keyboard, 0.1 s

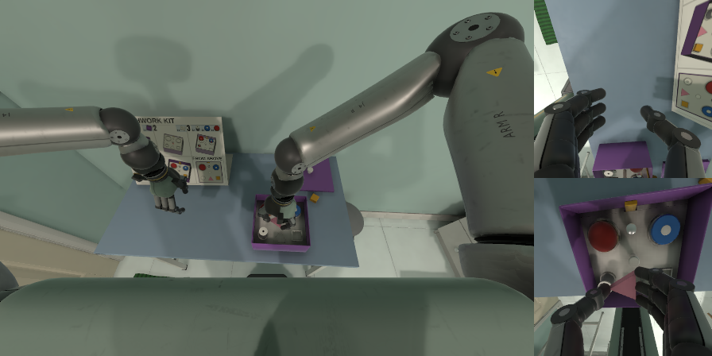R 31 592 228, -7 100 -4, 100 7 -7, 34, tips 0 -27 144, 23 25 146, 0 25 146, -23 24 146. L -299 564 291, 1 100 0, 21 0 98, 49, tips 0 34 145, 23 -33 146, 0 -33 147, -23 -33 147. Base. Head 0 56. Camera 1501, 0 83 56, 100 0 0

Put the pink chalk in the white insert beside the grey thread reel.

R> d2 s6 q6 x15
